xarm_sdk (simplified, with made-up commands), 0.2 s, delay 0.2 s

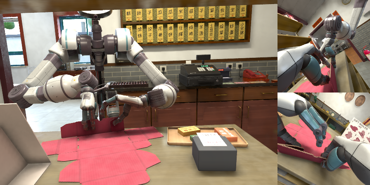R 657 -61 44, 12 -1 -99, 98 -16 11, 0, tips 18 46 153, 33 60 154, 5 68 153. L 664 33 85, 7 -70 -71, -7 70 -71, 59, tips 20 -18 153, 30 -98 155, 6 -98 154. Base. Camera 1620 1 386, -96 18 -19, 19 98 -4
right.set_servo_cartesian([656.7, -60.8, 43.6, 173.4, -0.6, 80.9])
right.set_gripper_position(0)
right.move_thumb(18.2, 45.7, 152.9)
right.move_index(33.1, 59.6, 154.1)
right.move_middle(5.3, 67.5, 153.5)
left.set_servo_cartesian([664.1, 32.5, 84.8, -135.1, -0.1, -174.6])
left.set_gripper_position(423)
left.move_thumb(19.7, -18.2, 152.6)
left.move_index(29.7, -97.8, 154.7)
left.move_middle(6.0, -97.9, 154.5)
base.move(0.0, 0.0, 0.0)

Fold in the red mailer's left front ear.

right.set_servo_cartesian([657.7, -61.8, 32.3, 173.8, -0.3, 81.0])
right.move_thumb(24.7, 73.9, 142.0)
right.move_index(28.9, 45.4, 147.6)
right.move_middle(6.6, 58.7, 149.6)
left.set_servo_cartesian([683.9, 55.7, 87.7, -135.1, 0.0, -173.1])
left.set_gripper_position(420)
left.move_thumb(21.3, -18.7, 153.2)
left.move_index(29.7, -97.8, 154.9)
left.move_middle(6.0, -98.0, 154.5)
base.move(-0.1, 0.0, 0.0)
